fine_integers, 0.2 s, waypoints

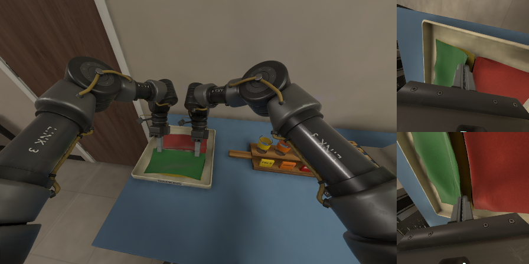R 510 6 859, -45 6 -89, 88 -12 -46, 2. L 535 182 859, -46 6 -89, 88 -12 -46, 2. Base. Head 0 43. Camera 134 0 1344, 73 0 -68, 0 -100 0
50977,631,85948,-20739,-18057,4408,198,53540,18187,85946,-20748,-18024,4403,208,0,0,0,14,7500

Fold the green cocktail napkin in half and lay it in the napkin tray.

51335,550,85697,-20672,-17989,4487,31,53870,18191,85720,-20668,-17977,4467,390,0,0,-4,-15,7497
